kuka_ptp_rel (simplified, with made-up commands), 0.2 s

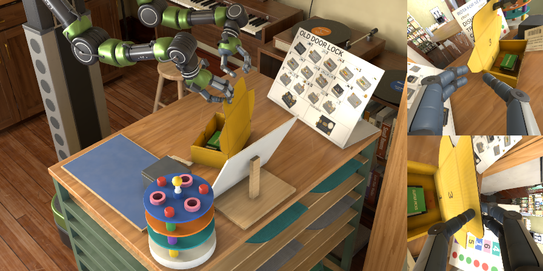R joints -13 32 74 15 -99 -9, 730 9 248, 61 48 -63, 66 13 74, 0, tips 0 -8 143, 12 10 145, -12 6 146. L joints 22 8 91 54 -103 -3, 612 232 206, 76 -49 -42, -65 -63 -43, 26, tips 0 22 145, 12 -21 147, -12 -21 147. Torso joints 788. Base. Camera 1597 -1097 1160, -53 60 -60, 77 64 -4

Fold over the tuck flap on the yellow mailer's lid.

R: PTP_REL {A1 -0.07, A2 -2.25, A3 1.89, A4 -0.32, A5 3.54, A6 -0.99}
L: PTP_REL {A1 0.00, A2 -0.03, A3 0.06, A4 0.00, A5 -0.01, A6 0.02}
